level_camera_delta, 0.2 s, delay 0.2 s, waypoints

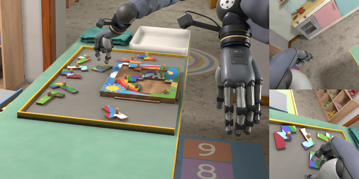R -96 516 1618, -1 100 2, -67 -2 74, 16, tips 15 25 124, 16 69 125, 6 43 74, -10 40 66, -21 39 59. L 200 364 807, 0 100 0, -2 0 100, 96, tips 15 12 123, 21 -106 124, 4 -106 125, -13 -107 122, -28 -104 102. Base. Camera 595, 2 37 93, 100 -5 0

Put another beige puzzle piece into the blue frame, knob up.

R408511495499510500499t500500500i500501500m499500500r500500500l500500499 L500500500500501500500 B500500500
